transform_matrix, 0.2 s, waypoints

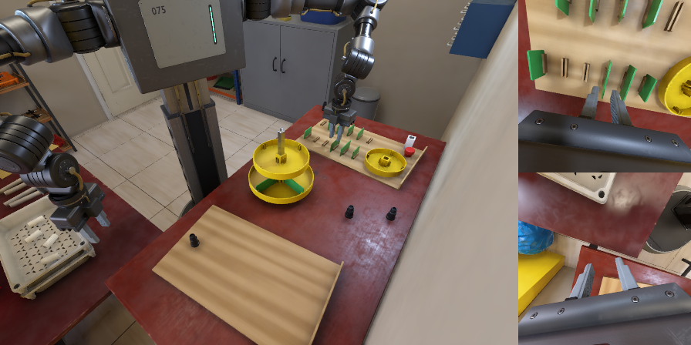R 384 -404 140, 0 0 -100, -81 59 0, 40. L 333 444 76, 0 0 -100, 95 30 0, 22. Base. Camera 938 -217 679, -65 34 -68, 50 87 -5
right matrix: -0.587 -0.810 0.004 0.384 -0.810 0.587 0.001 -0.404 -0.003 -0.003 -1.000 0.140; gripper: 0.040
left matrix: -0.303 0.953 0.001 0.333 0.953 0.303 0.001 0.444 0.000 0.001 -1.000 0.076; gripper: 0.022
base: 0.000 0.000 0.000

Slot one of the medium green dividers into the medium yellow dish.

right matrix: -0.587 -0.810 0.006 0.384 -0.810 0.587 0.000 -0.404 -0.003 -0.005 -1.000 0.140
left matrix: -0.311 0.950 0.011 0.333 0.950 0.311 -0.003 0.444 -0.006 0.009 -1.000 0.057
